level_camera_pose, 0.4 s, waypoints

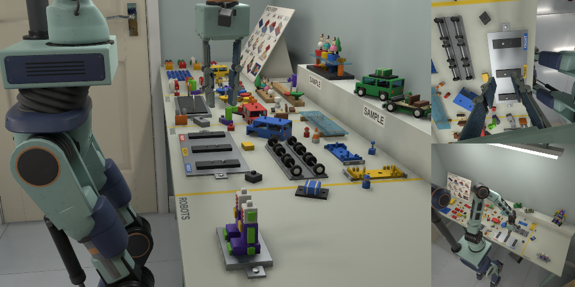R 9 215 963, -2 100 5, -95 0 -32, 36. Base. Camera 349, 0 32 95, 100 1 0
R502554491498600505405500468036 B500500500

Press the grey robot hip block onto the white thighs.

R498556527499600502408500460036
